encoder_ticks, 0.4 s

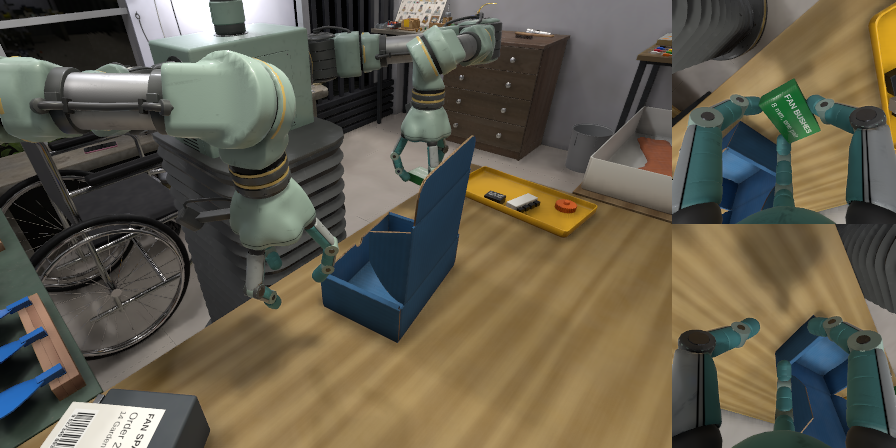R joints 117 48 -112 102 -96 98 89, 475 -245 146, -6 13 -99, -34 93 14, 58, tips 0 -37 146, 32 18 147, -32 19 146. L joints 95 43 -86 126 -121 115 130, 391 170 99, 0 1 -100, 9 100 1, 50, tips 0 35 147, 27 -16 146, -28 -16 146. Torso joints 262. Base. Camera 806 -463 485, -61 56 -56, 70 71 -5
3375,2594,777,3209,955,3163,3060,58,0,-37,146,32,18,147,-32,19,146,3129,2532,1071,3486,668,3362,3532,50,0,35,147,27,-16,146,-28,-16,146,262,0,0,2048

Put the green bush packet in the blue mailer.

3375,2595,777,3209,956,3163,3060,59,0,-37,146,32,18,147,-32,19,146,3145,2269,1067,3334,687,3345,3449,35,0,23,143,19,-7,142,-19,-7,142,262,0,0,2048
